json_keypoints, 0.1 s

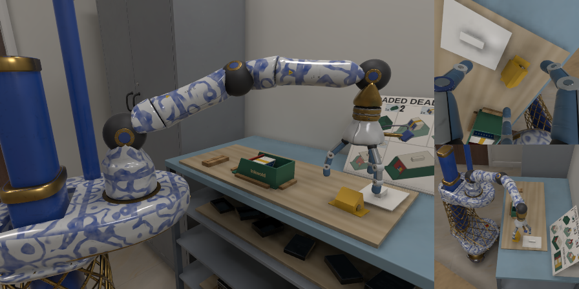R 618 -248 96, -1 1 -100, -96 -29 0, 128, tips 0 -72 147, 62 36 147, -62 36 147. Base. Camera 77 -727 370, 30 91 -28, 95 -32 -2
{"arm": {"points": [618.8, -248.2, 216.0, 688.8, -226.3, 95.7, 547.3, -268.9, 96.4], "thumb": [0.0, -72.0, 146.8], "index": [62.2, 35.9, 147.2], "middle": [-62.1, 36.3, 146.9]}, "base": [0.0, 0.0, 0.000]}

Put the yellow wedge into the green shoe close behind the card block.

{"arm": {"points": [617.8, -248.4, 212.9, 688.4, -226.9, 92.9, 546.7, -269.0, 93.0], "thumb": [0.0, -71.6, 146.8], "index": [62.4, 36.1, 147.1], "middle": [-62.4, 36.5, 146.8]}, "base": [0.1, 0.0, 0.000]}
